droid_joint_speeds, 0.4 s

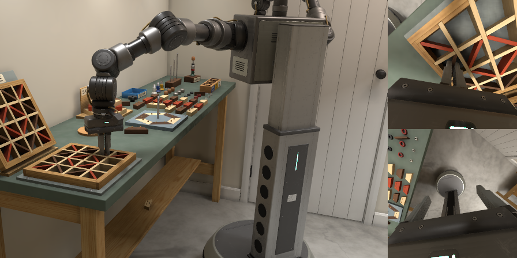R joints 134 21 -99 129 -68 36 -158, 367 -121 304, 0 0 -100, 0 -100 0, 110. L joints 76 126 -129 53 -50 35 30, -189 809 33, 0 0 -100, -5 100 0, 6. Torso joints 771. Base. Camera -1379 1088 505, 85 -42 -30, -43 -90 5

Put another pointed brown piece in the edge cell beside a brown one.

[0.00, 0.00, 0.00, 0.00, 0.00, 0.00, 0.00, 0.00, 0.00, 0.00, 0.01, 0.00, 0.00, 0.00, 0.00, 0.81, 0.000, 0.000, 0.000, 0.000]
